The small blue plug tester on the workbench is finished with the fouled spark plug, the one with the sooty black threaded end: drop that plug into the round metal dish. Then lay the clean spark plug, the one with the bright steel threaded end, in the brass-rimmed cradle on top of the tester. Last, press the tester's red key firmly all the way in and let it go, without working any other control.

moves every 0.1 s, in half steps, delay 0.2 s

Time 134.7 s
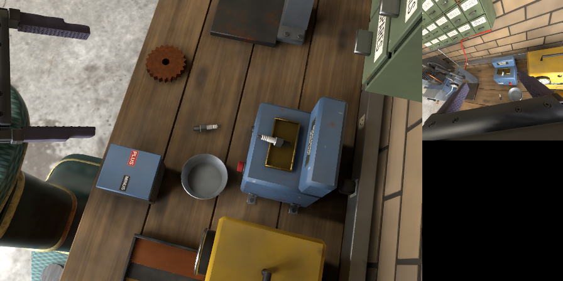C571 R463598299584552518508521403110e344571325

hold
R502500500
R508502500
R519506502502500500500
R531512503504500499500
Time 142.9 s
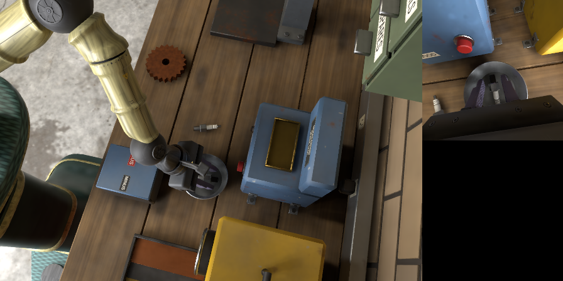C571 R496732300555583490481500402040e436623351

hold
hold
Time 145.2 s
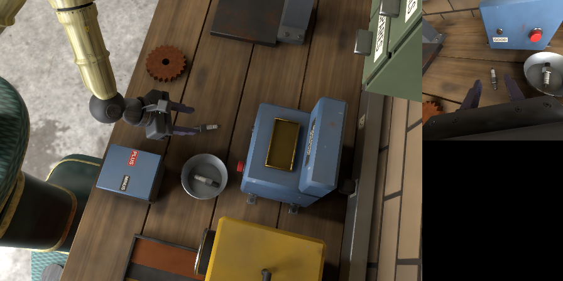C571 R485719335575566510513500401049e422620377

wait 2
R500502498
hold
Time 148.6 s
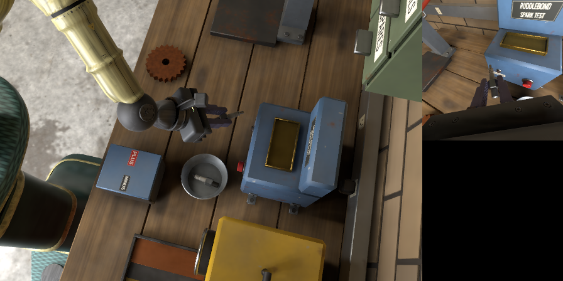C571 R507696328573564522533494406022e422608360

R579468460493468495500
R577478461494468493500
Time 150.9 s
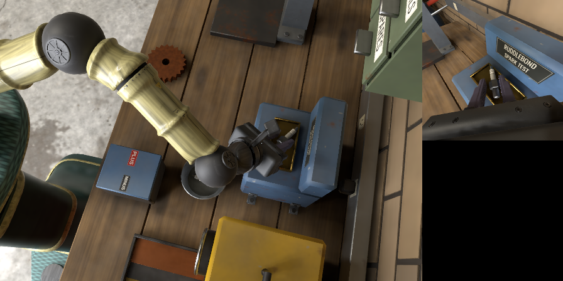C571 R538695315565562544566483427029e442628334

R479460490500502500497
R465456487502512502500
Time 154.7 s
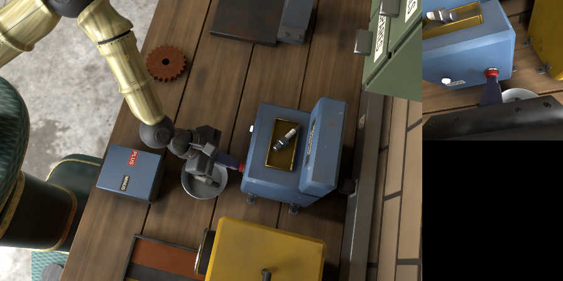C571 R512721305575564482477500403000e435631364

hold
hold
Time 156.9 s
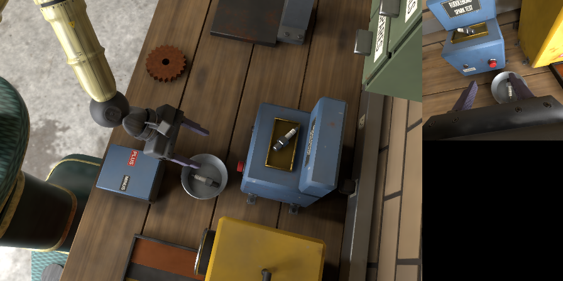C571 R491703310575563482477500403070e419610369

hold
hold
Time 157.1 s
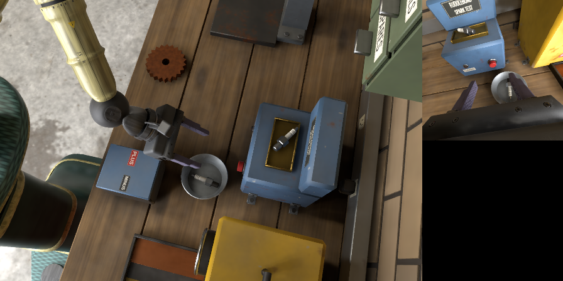C571 R491703310575563482477500403070e419610369

done
